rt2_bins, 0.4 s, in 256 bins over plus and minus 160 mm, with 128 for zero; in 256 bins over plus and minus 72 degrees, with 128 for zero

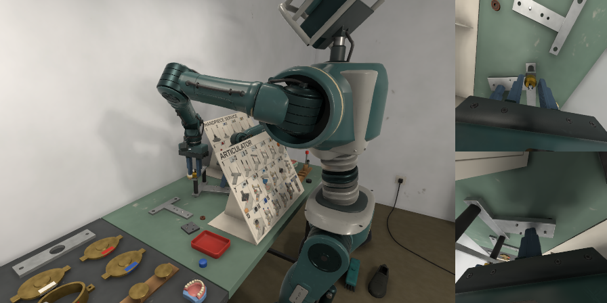R 432 -19 33, 4 54 -84, -85 -42 -31, 0. L 500 78 108, 0 0 -100, 99 12 0, 30. Base. Camera -141 768 510, 54 -78 -32, -82 -57 -1

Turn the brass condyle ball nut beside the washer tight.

0 128 128 128 128 128 128 255 128 128 128 128 129 129 255 128 128 128
